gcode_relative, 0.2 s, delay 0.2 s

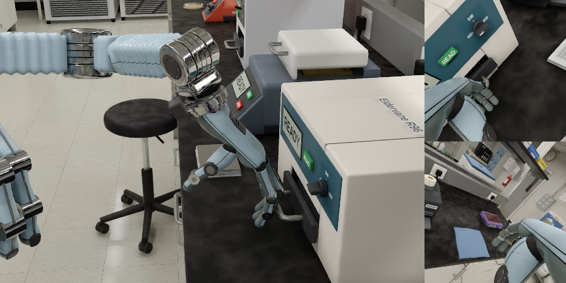R 596 29 320, 0 0 -100, 100 0 0, 108, tips 16 23 126, 25 155 127, 7 155 127, -11 156 122, -28 156 103. L 485 480 68, -38 -29 -88, -69 -54 47, 108, tips 16 -23 126, 25 -155 127, 7 -152 129, -11 -154 124, -28 -156 103. Camera 995 -138 552, -59 68 -43, 76 65 -1

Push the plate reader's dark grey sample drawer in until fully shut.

T1 G91 G1 X0.3 Y0.4 Z0.0
T2 G91 G1 X-22.4 Y-24.2 Z13.0
T2 M100 (middle) 0.1 1.4 0.4
T2 M100 (ring) 0.1 1.4 0.5
